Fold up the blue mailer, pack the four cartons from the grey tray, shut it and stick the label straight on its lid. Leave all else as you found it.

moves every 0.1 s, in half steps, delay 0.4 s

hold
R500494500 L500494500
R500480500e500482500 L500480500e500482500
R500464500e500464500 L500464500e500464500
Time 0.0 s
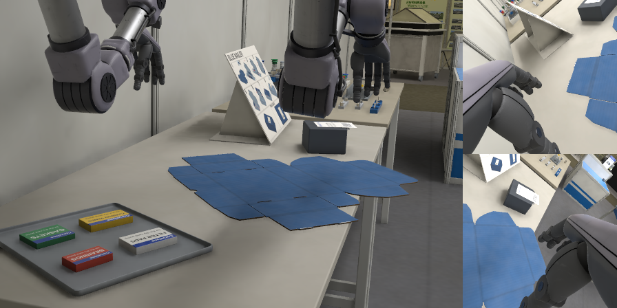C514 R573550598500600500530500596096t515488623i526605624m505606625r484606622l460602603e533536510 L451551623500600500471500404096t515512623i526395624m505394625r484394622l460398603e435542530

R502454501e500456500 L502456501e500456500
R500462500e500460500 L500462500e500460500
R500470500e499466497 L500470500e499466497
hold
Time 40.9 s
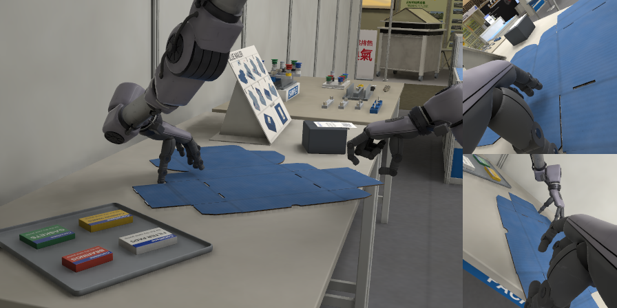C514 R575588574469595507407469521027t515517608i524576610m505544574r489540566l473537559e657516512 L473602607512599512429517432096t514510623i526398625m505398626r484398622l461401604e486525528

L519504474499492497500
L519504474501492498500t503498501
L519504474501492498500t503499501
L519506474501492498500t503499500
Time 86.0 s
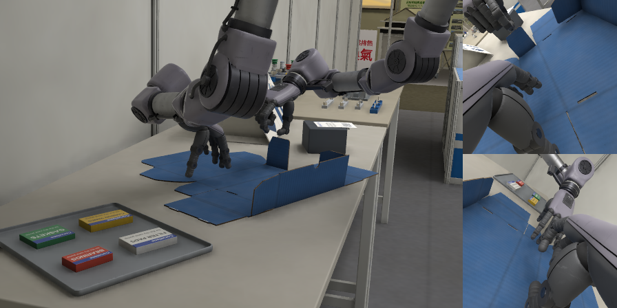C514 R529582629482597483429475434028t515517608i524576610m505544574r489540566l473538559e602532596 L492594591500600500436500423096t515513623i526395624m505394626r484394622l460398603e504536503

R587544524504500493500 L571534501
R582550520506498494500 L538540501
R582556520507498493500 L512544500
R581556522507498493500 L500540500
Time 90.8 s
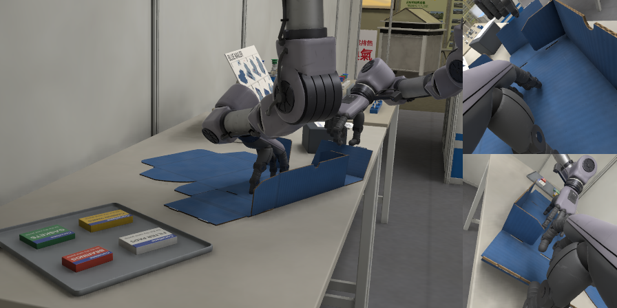C514 R573589636486598487428481433029t516516608i524576610m505544574r489540566l473538559e633532595 L524604594501600501438502422096t516516621i526395624m505384623r484394622l460398603e532538504

Rt497506502 Lt496491502m500527504
Li500498499m500528504
Lm500529503
Rt498507502 Lt496491502m500530503
Lm500530503
Rt498508501 Lm500531503
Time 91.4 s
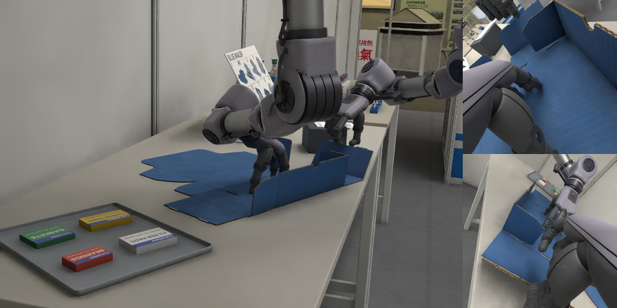C514 R573590636487598487428482433030t516515608i524576610m505544574r489540566l473538559e633532595 L525604595501600502438503422096t515516621i526396625m505388624r484394622l460398603e532538503

Lm500531503
R487512484493500507500t498509501 Lm500531502
R481504478482500520500 Lm500531502
R480492475474500529500t500503501
R488482482473500530500t502496499 Lt499496501i500501501m500523502
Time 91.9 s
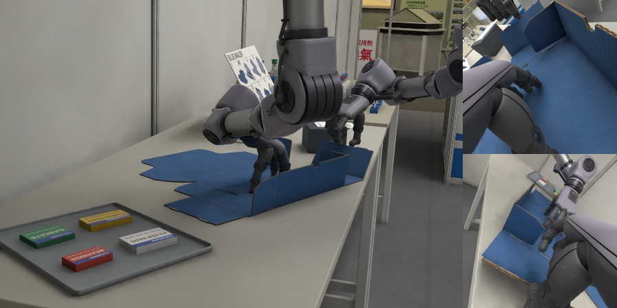C514 R573590636487598487428482433030t515515608i524576610m505544574r489540566l473538559e633532595 L525603595502600503438503422096t514516621i526394624m505390624r484394622l460398603e532538503

R486484481475500527500t502494499 Lt500495501m500521502
R483494479482500520500 Lm500520502
R483504479492500509500 Lt501495501m500519502
R489514483501500498500 Lm500518502
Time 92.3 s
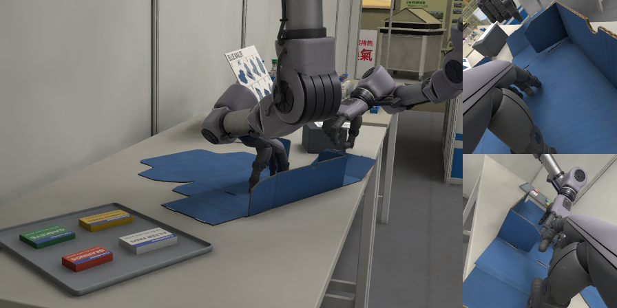C514 R570589633475594477431466436022t513523609i524576610m505544574r489540566l473538559e631532596 L524603595502600504438504422096t512512622i526394624m505399626r484394622l460398603e532538503

R493518488507500490500 Lt502496501m500517502
R497512493 Lm500516502
Lt502496501m500515502
Lt503497501
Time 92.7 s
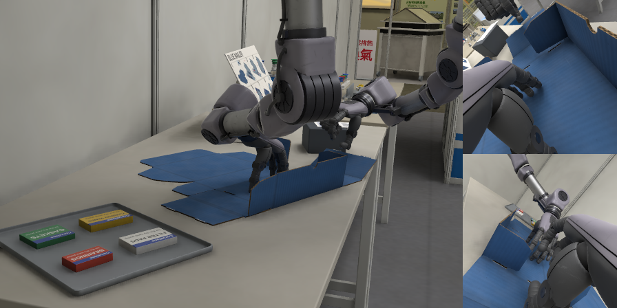C514 R566587629462586465437448442028t515517608i524576610m505544574r489540566l473538559e628532597 L524603595502600504438504422096t513511622i526395624m505398626r484394622l460398603e532538503

Lm500513502
hold
Lt503496501m500511502
R502502494 Lt504496501m500510502
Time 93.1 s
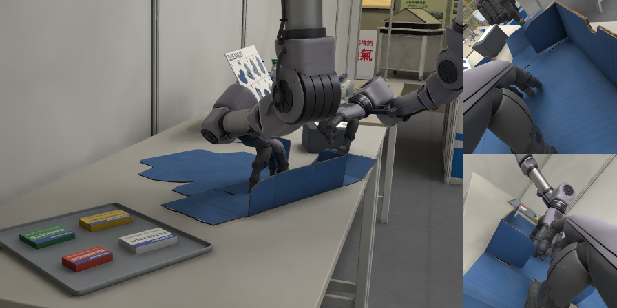C514 R565589628466588468435453440028t515517608i524576610m505544574r489540566l473538559e628533595 L524603595502600504437504422096t513511623i526395624m505398626r484394622l460398603e532538503

Lm500509502
Lm500509502
Lt504498500m500509502
Lm500508502
Lt505498501
Lm500507503
Lt505497501m500506503
R501502496 Lm500505503
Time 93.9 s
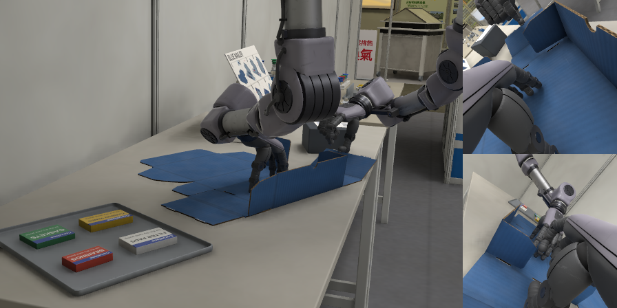C514 R565589627466588468435453440028t515517608i524576610m505544574r489540566l473538559e628533595 L524603594501600503437503423096t514510623i526395624m505397625r484394622l460398603e531538504

hold
Lt505498501m500504503
Lm500504502
Lt506499500
Lm500503502
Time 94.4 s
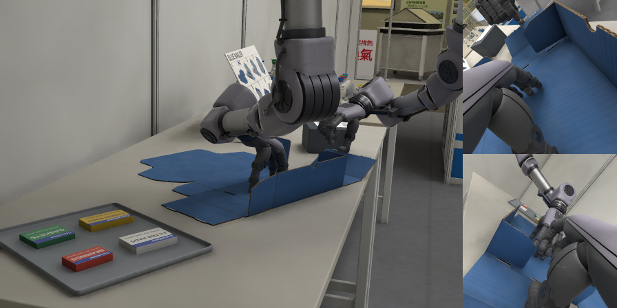C514 R565589627466588468435453440028t515517608i524576610m505544574r489540566l473538559e628533595 L524603594501600503437503423096t514510623i526395624m505397626r484394622l460398603e531538504

Lm500502502
Lt506498501m500501502
Lt506498501
Lm500501502
Lm500500502
hold
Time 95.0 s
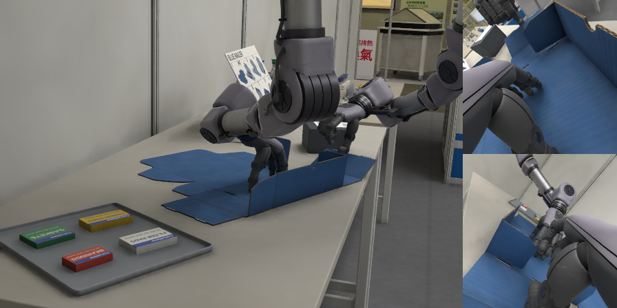C514 R565589627466588468435453440028t515517608i524576610m505544574r489540566l473538559e628533595 L523603594501600503436503423096t515510622i526395624m505396626r484394622l460398603e531538504

Lt507498501m500499502
hold
Lm500498501
Lt507499500
Lm500498501
Lm500497501
hold
Lt506499501
Lm500497501
hold
Lm500496501
Lt506500500
hold
Lm500495501
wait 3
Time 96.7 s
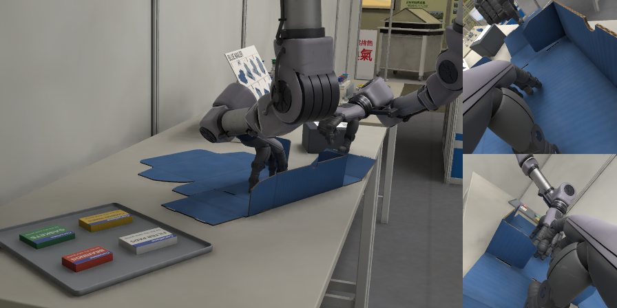C514 R565589627466588468435453440028t515517608i524576610m505544574r489540566l473538559e628533595 L523603594501600502436502423096t515509623i526395624m505395625r484394622l460398603e531538504

Lm500495501
Lm500494500
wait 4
Lt507500500m500494501
hold
Lm500493501
hold
Lm500493500
hold
hold
R506500502501500498500 Lt506500500
R521498516508500491500
R539498532516500482500
R550504545519500479500
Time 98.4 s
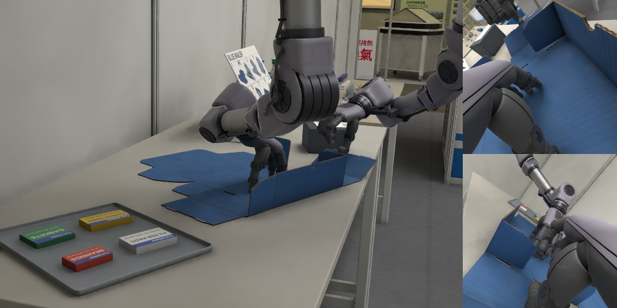C514 R565589627466588468435453440028t515517608i524576610m505544574r489540566l473538559e628533595 L523603594500600502436502423096t516508623i526395624m505394625r484394622l460398603e531538504

R552510548519500479500
R548522543515500484500
R540536534512500489500
R524548518507500493500
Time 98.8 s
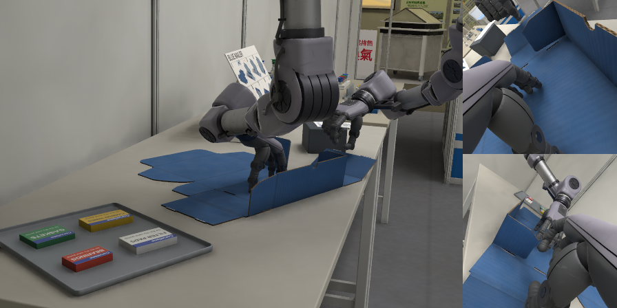C514 R570589633474593475431464437028t515517608i524576610m505544574r489540566l473538559e631532596 L523603594500600502436502423096t516508623i526395624m505393625r484394622l460398603e531538504

R506550502
R491534485502500497500 Lm500494500
R484512480503500495500
R482502476503500495500 Lm500495500
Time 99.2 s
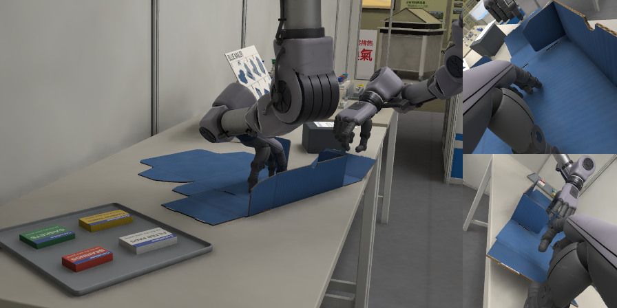C514 R580596642484598485428478434028t515517608i524576610m505544574r489540566l473538559e634529601 L523603594500600502436502423096t516509623i526395624m505393625r484394622l460398603e531538504

R484498477 Lt505500500
R487486480
R489474483
R488472482
